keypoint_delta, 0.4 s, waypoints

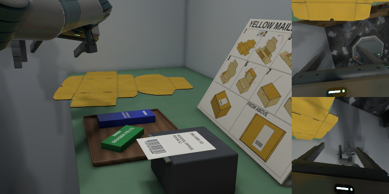R -283 117 914, -60 50 62, -78 -20 -59, 128. L -465 178 1071, 0 100 0, 25 0 -97, 128. Base. Camera 290, 0 29 96, 100 1 0

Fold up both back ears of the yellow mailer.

R499520516494502498569315623 L500500500500500500500499500
